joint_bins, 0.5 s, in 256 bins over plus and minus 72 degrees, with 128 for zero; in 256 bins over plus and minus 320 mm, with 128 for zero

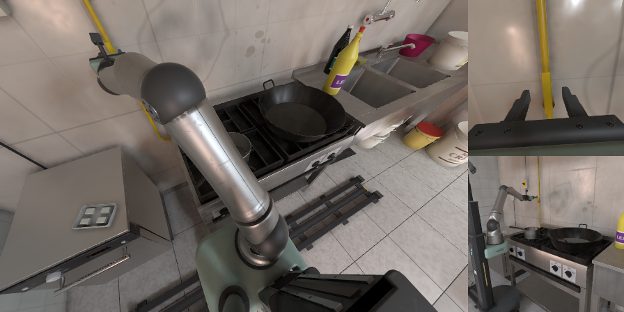R joints -25 31 -3 79 50 -30 -45, 797 228 1210, 100 0 0, 0 -100 1, 55. Torso joints 449. Base. Camera -1 116 1452, 53 -27 -80, -46 -89 0

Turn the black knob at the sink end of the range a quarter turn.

125 116 130 148 124 120 133 138 128 128 128 128
